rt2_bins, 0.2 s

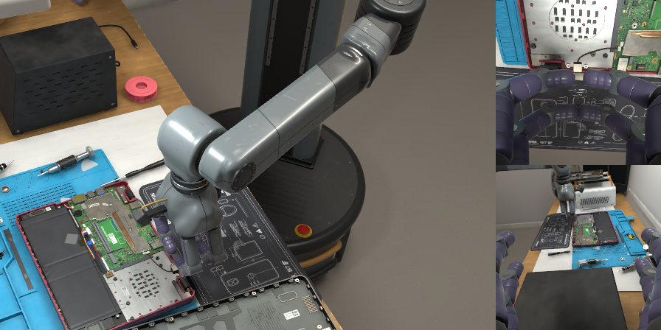R 501 -375 260, 61 73 -29, 75 -66 -9, 151, tips 22 -87 176, 22 87 176, -22 87 176, -22 -87 176. L 784 48 49, -1 0 -100, -66 -75 0, 8, tips 22 14 156, 22 -13 156, -22 -8 154, -22 7 154. Camera 1526 309 1039, -70 -17 -70, -31 95 9

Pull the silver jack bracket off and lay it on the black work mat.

0 128 128 128 128 128 128 0 128 128 128 128 128 128 128 128 128 128 128 128 115 133 128 128 128 128 255 128 128 128 128 128 128 128 128 128 128 128 128
